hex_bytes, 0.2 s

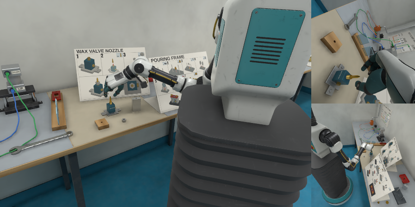R -202 454 922, -36 87 34, -83 -13 -55, 18, tips 15 24 125, 15 70 125, 7 43 73, -10 40 65, -21 39 60. Base. Camera 1382, 2 47 88, 100 -5 0

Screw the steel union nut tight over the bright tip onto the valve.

9007C27D982F94176BD0C800800800800800800800800800800800800800800800800800800
